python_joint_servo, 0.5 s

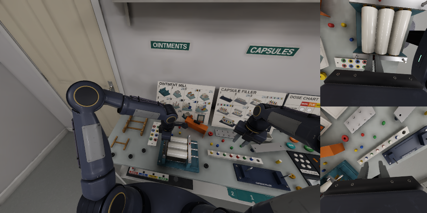R joints -2 13 -17 103 -18 61 24, 410 -340 174, 0 0 -100, -50 -87 0, 30. L joints -1 39 37 108 -46 61 -25, 393 38 116, 0 0 -100, -100 0 0, 5. Torso joints 589. Base. Camera 54 14 707, 71 13 -69, 18 -98 0
right.servo_j([-0.041, 0.233, -0.298, 1.791, -0.313, 1.063, 0.419])
right.gripper.move(0.030)
left.servo_j([-0.025, 0.682, 0.647, 1.890, -0.797, 1.070, -0.438])
left.gripper.move(0.005)
torso.move(0.589)
base.move(0.000, 0.000, 0.000)

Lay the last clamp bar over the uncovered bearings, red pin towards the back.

left.servo_j([-0.025, 0.685, 0.645, 1.891, -0.799, 1.068, -0.437])
left.gripper.move(0.020)
